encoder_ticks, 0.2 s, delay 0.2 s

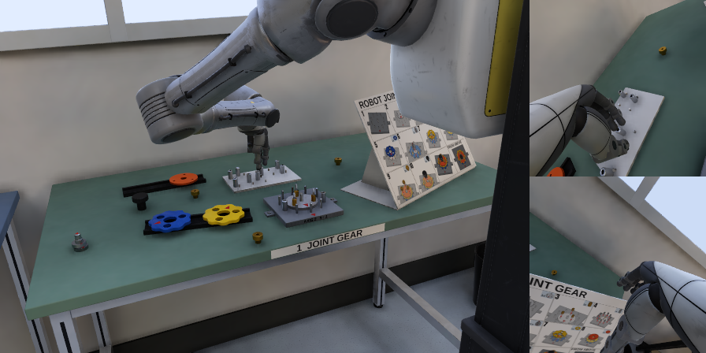R joints 47 89 -38 115 -108 66 -137, 559 -359 354, 0 0 -100, 100 0 0, 104, tips 9 -10 133, 25 112 135, 7 113 135, -11 113 131. L joints 44 44 -64 94 41 -48 34, 687 166 76, -2 1 -100, -86 51 2, 23, tips 15 -31 134, 26 -70 135, 7 -71 135, -11 -43 71. Torso joints 882. Base. Camera -458 552 514, 88 -30 -37, -35 -94 -5
2582,3059,1617,3351,823,2794,487,104,9,-10,133,25,112,135,7,113,135,-11,113,131,2554,2550,1325,3116,2510,1503,2433,23,15,-31,134,26,-70,135,7,-71,135,-11,-43,71,882,0,0,2048

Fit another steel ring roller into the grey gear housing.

2581,3061,1618,3353,824,2793,488,104,9,-10,133,25,112,135,7,113,135,-11,113,131,2601,2527,1293,3008,2636,1591,2277,23,15,-31,134,25,-71,136,7,-70,135,-11,-43,71,882,0,0,2048
